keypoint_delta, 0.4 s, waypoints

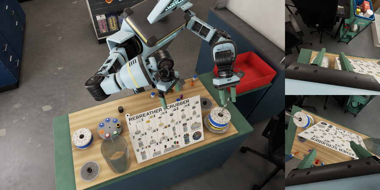R 105 710 550, 20 97 -15, -60 0 -80, 110. L 384 747 546, 16 77 -62, -97 -1 -26, 46. Base. Camera 1084, -4 78 62, 100 5 0

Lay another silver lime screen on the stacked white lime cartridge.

R499500500500500500500500500 L499500500501500500500500500 B485457474
